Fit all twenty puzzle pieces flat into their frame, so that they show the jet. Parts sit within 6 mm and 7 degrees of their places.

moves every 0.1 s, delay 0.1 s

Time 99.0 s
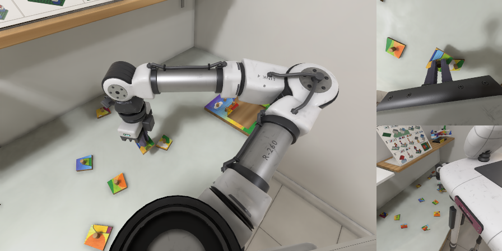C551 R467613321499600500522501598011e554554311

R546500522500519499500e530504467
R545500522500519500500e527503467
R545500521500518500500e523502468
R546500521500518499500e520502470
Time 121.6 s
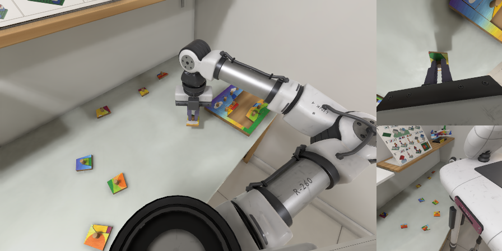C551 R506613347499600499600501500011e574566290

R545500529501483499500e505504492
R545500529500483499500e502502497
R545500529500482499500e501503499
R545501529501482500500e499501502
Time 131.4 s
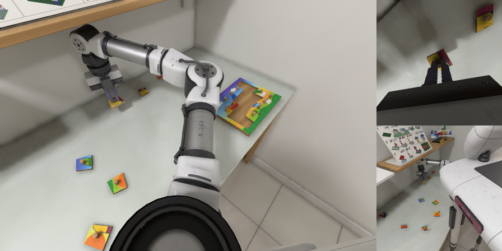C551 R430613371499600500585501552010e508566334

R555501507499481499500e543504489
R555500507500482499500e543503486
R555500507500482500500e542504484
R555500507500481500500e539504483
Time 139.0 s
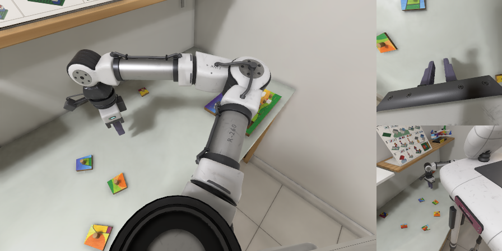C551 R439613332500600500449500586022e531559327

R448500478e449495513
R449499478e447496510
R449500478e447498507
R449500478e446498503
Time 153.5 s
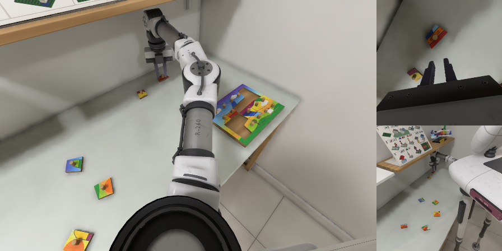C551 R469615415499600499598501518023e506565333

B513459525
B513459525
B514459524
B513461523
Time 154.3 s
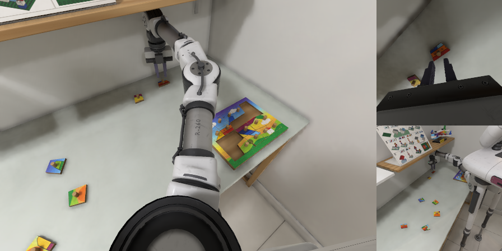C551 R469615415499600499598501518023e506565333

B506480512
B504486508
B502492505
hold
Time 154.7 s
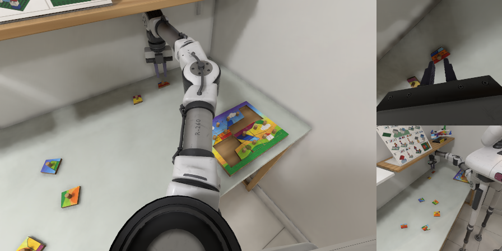C551 R469615415499600499598501518023e507565334

hold
hold
hold
R501503500
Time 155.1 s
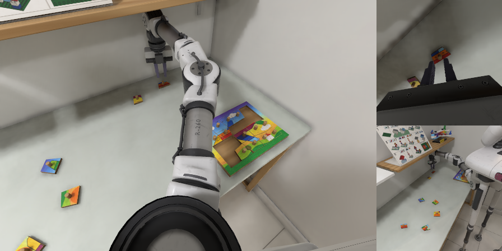C551 R469615415499600499598501518023e507565334

R501506500
R501511501
R501514501
R500515500
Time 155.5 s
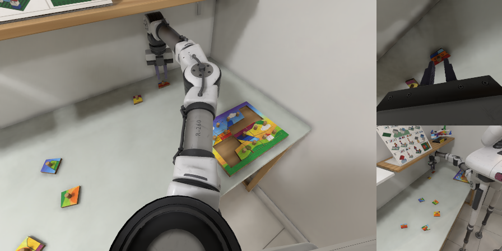C551 R469618415499600499598501518023e508566334

R500515500
R500512500
R500508500500500500477
R500504500
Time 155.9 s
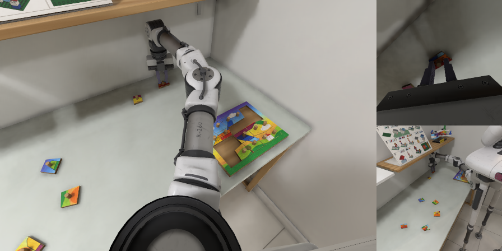C551 R469624415499600499598501518023e508569334

R500503500
hold
hold
hold
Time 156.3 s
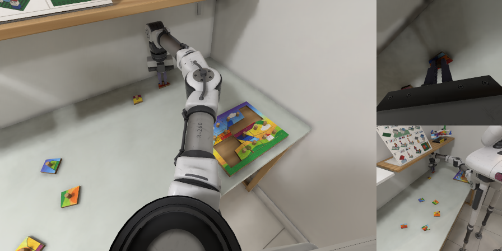C551 R469625415499600499598501518011e509570334

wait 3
R500493500
R501485499
R505478496
R511475491e518485494
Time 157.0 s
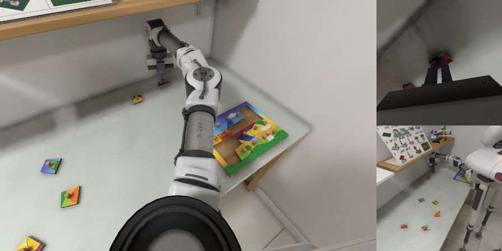C551 R470622415499600499598501518010e509569334

R520479482e535484490
R529486473e549488485
R536493467500499500500e557492479
R539497463e558494474
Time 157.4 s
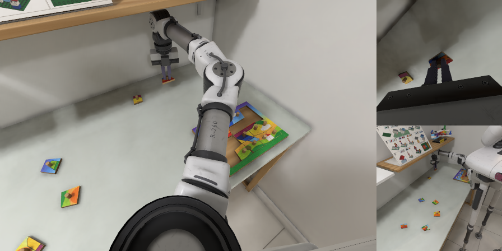C551 R478614407500600500598500518010e523563330

R540500461499499501500e554496472
R541500461e550497469
R541501462499499500500e546498467
R541500462e542498465
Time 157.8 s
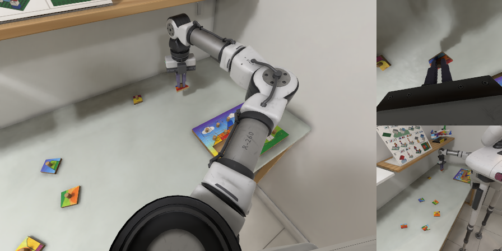C551 R495613391499600500598501520010e547560318

R541500462499499500500e540500462
R541500462e537501460
R541501462499499500500e534500458
R541500461e531502457
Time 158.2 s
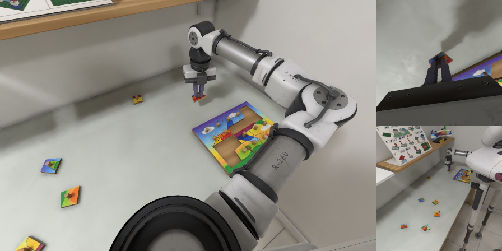C551 R512613374499600500598501521010e564560302

R541500461500499500500e528502455
R541501462500499500500e525502453
R540501463499499500500e521501453
R538501465499499500500
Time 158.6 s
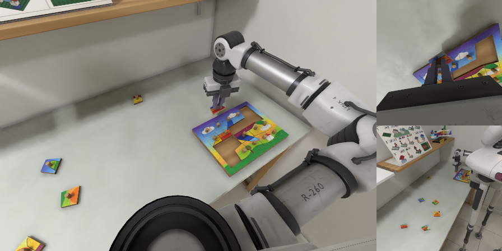C551 R529613358499600500597501523010e577561282

R532505470
R525508477
R515510487
R506510494
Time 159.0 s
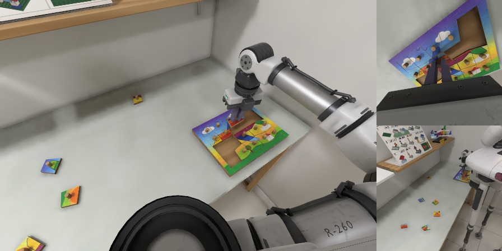C551 R543615344499600500597501523010e583563265

R502506498
hold
hold
hold
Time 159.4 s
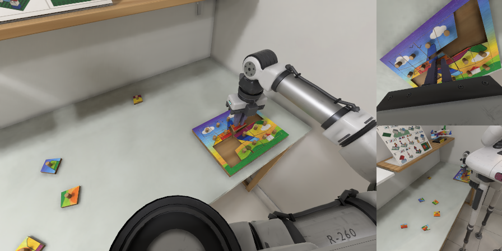C551 R545618343499600499597501523010e584565263

hold
R500505501
R499509501499499500500
R499511500e500501501
R500510500
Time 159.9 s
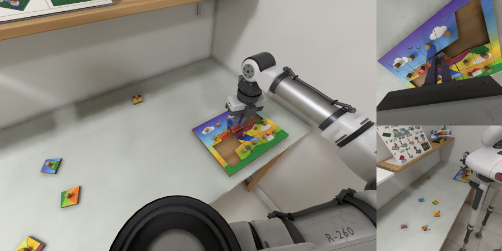C551 R545620343499600499597501524010e584566263

R500507499
R500505499
hold
R501502500
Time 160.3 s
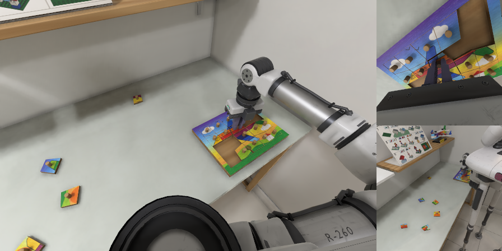C551 R545623343499600499597501524010e584566263

hold
hold
R500501500500500500512
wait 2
R500500500
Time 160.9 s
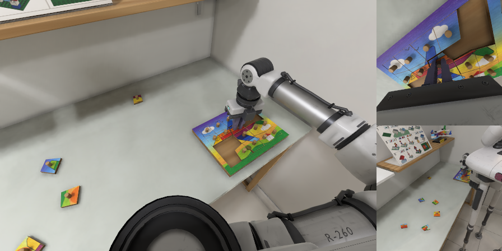C551 R545623343499600499597501524017e584567263

R500498500
R500492500
R499486499
R492481497
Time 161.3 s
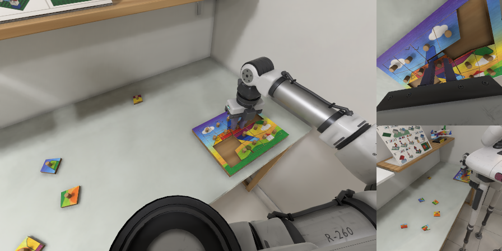C551 R545622343499600499597501524022e584566263

R482479494
R469483489e497487505
R457490485e496486508
R450496482
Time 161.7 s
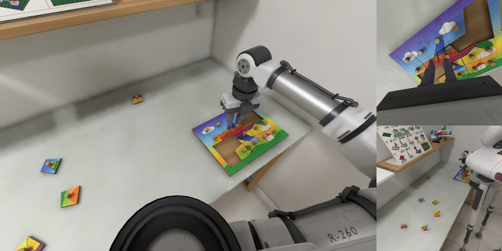C551 R537614340499600499597501524022e583562264

R449499482500500500500
R448500481e493492520
R448500481e490489524
R448500481e487490529
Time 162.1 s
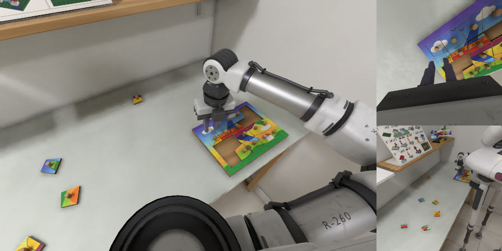C551 R515613332500600499597500524022e580558271

R447500481500499501500e484490532
R447500481e481489535
R448500480e477487537
R448500480e472486539
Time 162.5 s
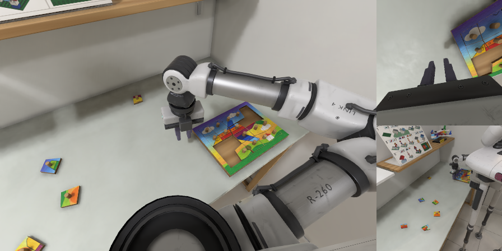C551 R493613324500600499597500525022e573553285

R447500480e465486541
R448500480e463498544
R448500480e459507547
R448500479500500501500e454499542
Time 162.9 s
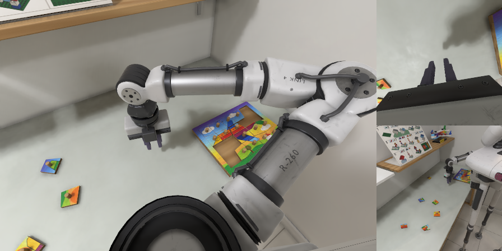C551 R470613315500600499597500525022e559548303

R448500479e448494537
R448500479e445505537
R448500480e441507533
R448500479e440498525
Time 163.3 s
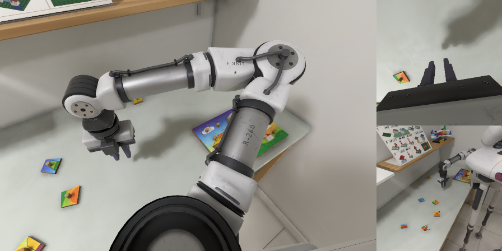C551 R448613306500600499597500525022e536548321

R448500478e439496519
R449500479e438510518
R449500479e438512513
R449500478e439504505
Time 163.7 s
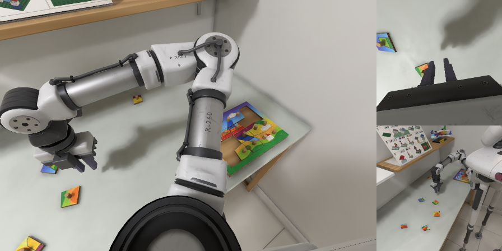C551 R426613298501600499597500525022e509549330

R449500478e441498499
R449500478500499501500e444498495
R450500478e444499490
R450500478e446500487
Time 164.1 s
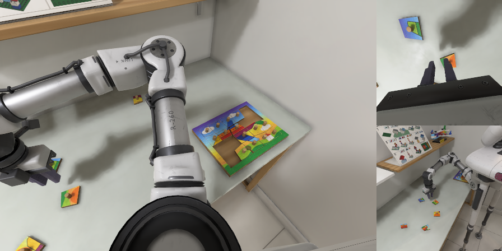C551 R403613288500600499597500525022e482550330

R449500478e447502484
R449500478e449504481
R450500478e451503477
R450500479
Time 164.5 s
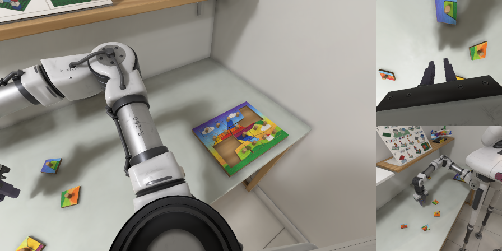C551 R381613279501600499597500526022e459551323

R450499478
R450500478
R450500478500500500500e457506464
R450501478e459506460
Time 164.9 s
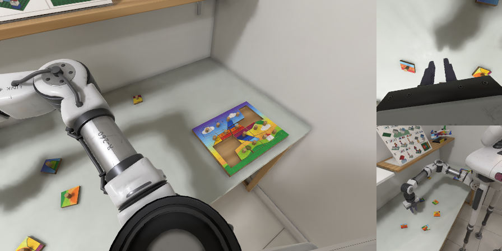C551 R360613269500600499597500526022e438554311

R452501479e462508459
R461506483e469510464
R471510487
R482511493
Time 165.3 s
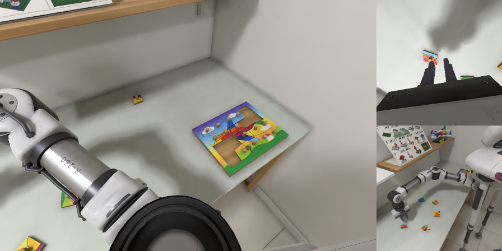C551 R340614260501600499597499525022e422558294

R492510498
R498506500
R499502501
hold
